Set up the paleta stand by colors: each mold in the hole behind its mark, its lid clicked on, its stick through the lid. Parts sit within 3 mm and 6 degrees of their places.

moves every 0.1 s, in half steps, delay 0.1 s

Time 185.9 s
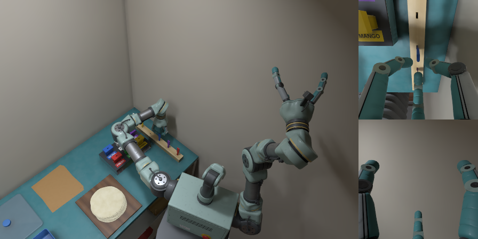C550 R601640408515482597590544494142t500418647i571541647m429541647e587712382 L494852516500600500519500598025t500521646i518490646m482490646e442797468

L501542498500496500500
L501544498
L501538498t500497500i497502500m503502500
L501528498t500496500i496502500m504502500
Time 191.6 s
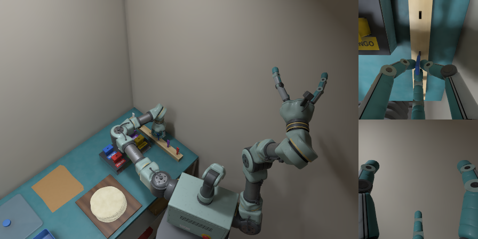C550 R601640408515482597590544494142t500418647i571541647m429541647e587712382 L492862516500600500519500598007t500511647i510494648m490495648e441801467

Lt500481488i477514482m523513482
Lt500471480i466521468m532518469
L500490497t500469477i464522463m533519466
L500476497i465522464m531518468
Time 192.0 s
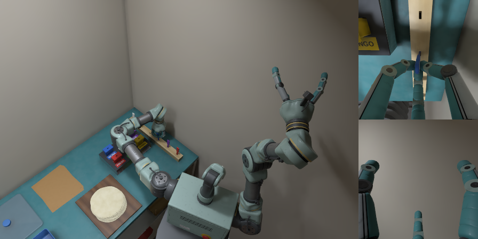C550 R601640408515482597590544494142t500418647i571541647m429541647e587712382 L492862516500600500519500598000t500509645i508494646m495497645e441801467

L501456496t500471478m531518469
L501436496
L498416496500496500500i466523464
L490398493500486500500
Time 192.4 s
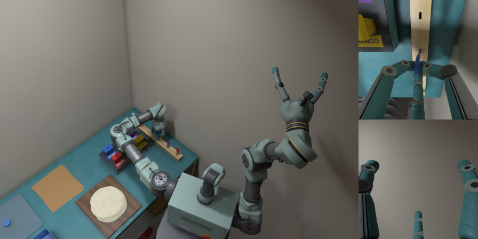C550 R601640408515482597590544494142t500418647i571541647m429541647e587712382 L491856515500600500519500598000t500508645i507494646m495497644e441799467

L473390486499470502500
L447392477499456502500
L422404467499444502500
L399424458499436502500
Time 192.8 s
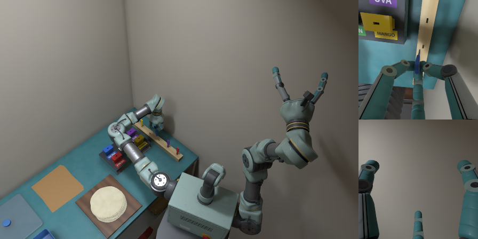C550 R601640408515482597590544494142t500418647i571541647m429541647e587712382 L485838513500600500500500600000t500508645i507494646m495497644e437792463

L385446452498432503500t500472479i467525464m530518470
R501498496 L376464448498428503500
L375478447499428504500
L373488445499426504500
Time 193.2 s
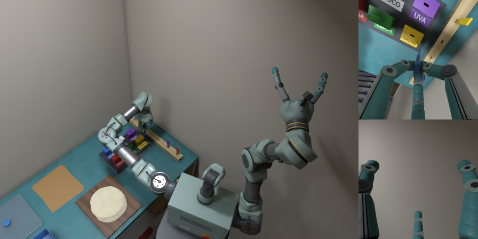C550 R601640408515482597590544494142t500418647i571541647m429541647e587712382 L466831506499600499463501593000t500508645i508494646m495497644e427791452

L372494447499428504500
L372498447499428504500
L370500446499428504500
L370500446499428504500
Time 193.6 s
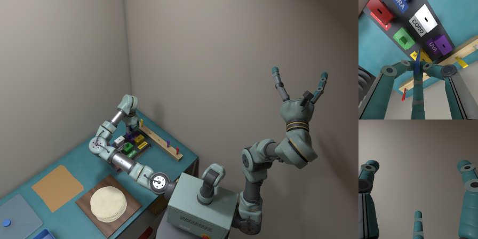C550 R601640408515482597590544494142t500418647i571541647m429541647e588712382 L446831498498600498430500571000t500508645i508494646m495497644e419795439

L375500447499428504500
L381502449499432504500t501471479i467526463m530517471
L393504456501438506500
L406506461501448506500
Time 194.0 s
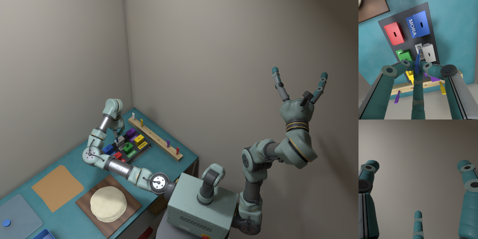C550 R601640408515482597590544494142t500418647i571541647m429541647e588712382 L427832490497600496409499541000t500508645i508494646m495497644e414799429

Re499500502 L428506470499458504500e486500462
L448508475500470503500
L469506484500480503500
L485504491t501471478i467526462m529517472
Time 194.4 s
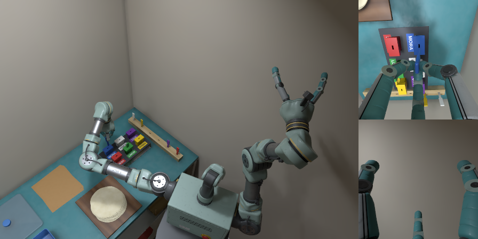C550 R601640408515482597590544494142t500418647i571541647m429541647e588712382 L417833486496600496403497523000t500508645i508494646m495497644e412799424

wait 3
Lt501471478m529516473
hold
hold
Lt501470477i467527461
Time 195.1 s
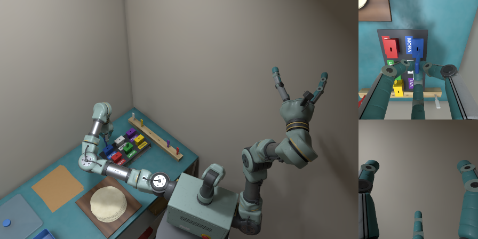C550 R601640408515482597590544494142t500418647i571541647m429541647e588712382 L416834486496600496402497520000t500508645i508494646m495497644e412800423

hold
L502494497t501470477m528516474
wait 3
Lt501470477m528516475
L504498495t501470477i466528460
L506502492t501470477
L509504489t501471478
